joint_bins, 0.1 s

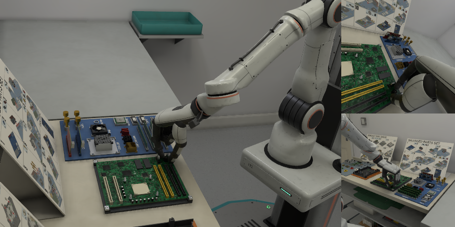R joints 2 -2 127 -62 58 82, 512 -128 35, 0 0 -100, 35 -94 0, 4, tips 22 48 177, 22 84 178, 8 62 105, -14 57 94, -31 55 85. Torso joints 357. Base. Camera 1209 690 791, -56 -66 -49, -80 60 11

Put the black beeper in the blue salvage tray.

128 128 128 128 128 128 0 128 128 128 128 128 128 128 128 128 128 128 128 128 128 128 128 128 128 128
